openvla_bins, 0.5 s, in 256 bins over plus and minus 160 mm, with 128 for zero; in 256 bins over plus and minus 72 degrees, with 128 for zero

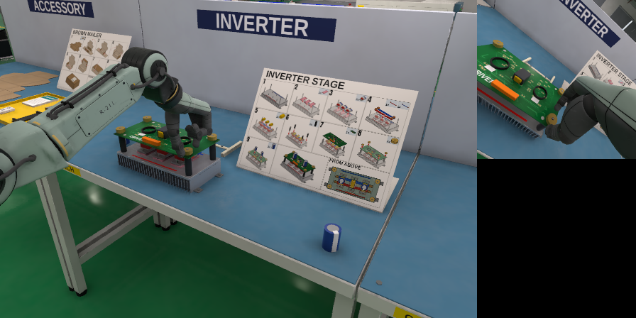R -125 -34 903, 2 87 49, 54 -42 73, 22, tips 20 27 149, 20 84 150, 8 52 90, -13 48 80. Base. Camera 517, 0 -89 -46

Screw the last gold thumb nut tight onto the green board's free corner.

126 129 127 128 88 107 45 128 129 128 128 128 128 128 128 128 128 128 128 128 128 128
